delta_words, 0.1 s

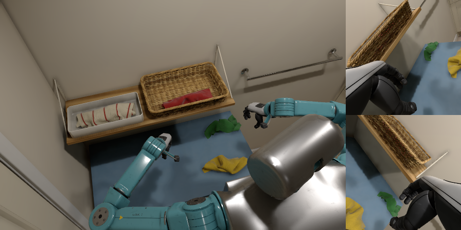R 323 956 696, 1 100 0, -50 0 87, 44, tips 15 17 124, 21 76 125, 4 76 125. L -63 1006 580, 0 100 0, -19 0 -98, 44, tips 15 -18 124, 21 -76 125, 4 -76 125. Base. Camera 1386, -3 79 61, 100 3 0

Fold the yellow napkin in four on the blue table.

R down 23 open 1t500500500i500500500m500500500 L down 23 open 1t500500500i500500500m500500500 B500500500
